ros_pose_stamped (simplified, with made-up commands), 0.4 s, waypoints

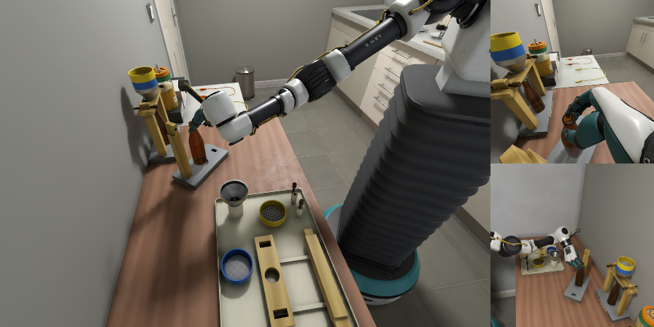R 304 -779 197, 12 -64 -76, -98 -19 0, 20, tips 15 26 125, 24 60 126, 6 62 126, -10 43 57, -22 41 52. Base. Camera 816 -357 619, -66 -30 -69, -39 92 -3
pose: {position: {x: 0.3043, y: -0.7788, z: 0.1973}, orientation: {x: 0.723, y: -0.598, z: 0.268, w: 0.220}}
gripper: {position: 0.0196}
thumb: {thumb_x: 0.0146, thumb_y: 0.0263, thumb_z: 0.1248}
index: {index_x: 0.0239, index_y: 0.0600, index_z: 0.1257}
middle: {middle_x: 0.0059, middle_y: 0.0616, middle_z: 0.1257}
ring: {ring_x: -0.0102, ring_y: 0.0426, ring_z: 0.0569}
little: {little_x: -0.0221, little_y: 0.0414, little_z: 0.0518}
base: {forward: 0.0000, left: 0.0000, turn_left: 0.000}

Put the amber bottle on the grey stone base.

pose: {position: {x: 0.3032, y: -0.7788, z: 0.1821}, orientation: {x: 0.724, y: -0.597, z: 0.265, w: 0.222}}
gripper: {position: 0.0051}
thumb: {thumb_x: 0.0152, thumb_y: 0.0366, thumb_z: 0.1227}
index: {index_x: 0.0232, index_y: 0.0563, index_z: 0.1244}
middle: {middle_x: 0.0057, middle_y: 0.0559, middle_z: 0.1232}
ring: {ring_x: -0.0106, ring_y: 0.0422, ring_z: 0.0575}
little: {little_x: -0.0217, little_y: 0.0416, little_z: 0.0520}
